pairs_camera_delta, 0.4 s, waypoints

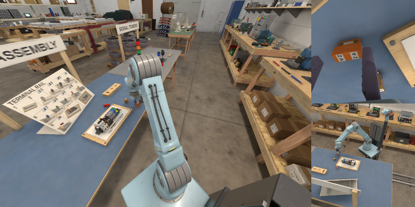R -151 -1 804, 0 74 67, -65 51 -56, 58. Base. Camera 1465, 0 -74 -67

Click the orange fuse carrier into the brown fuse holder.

position x=-8 y=+11 z=+25 rotation rx=+0.0 ry=-0.4 rz=-0.4 | base forward=+0 left=+0 turn_left=+0.0
